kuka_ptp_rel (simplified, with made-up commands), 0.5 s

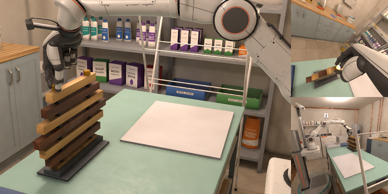R joints -8 40 53 -51 75 37, 843 29 313, 1 2 -100, 74 -67 -1, 16, tips 22 47 176, 34 85 178, 9 84 177, -15 60 80, -31 59 72. Torso joints 575. Base. Camera 220 930 664, 32 -88 -34, -94 -35 2

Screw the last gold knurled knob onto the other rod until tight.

PTP_REL {A1 -1.23, A2 4.54, A3 -7.67, A4 -6.27, A5 10.73, A6 3.83}
GRIP(0.7)
SET_thumb({thumb_x 1.3, thumb_y -0.9, thumb_z 0.5})
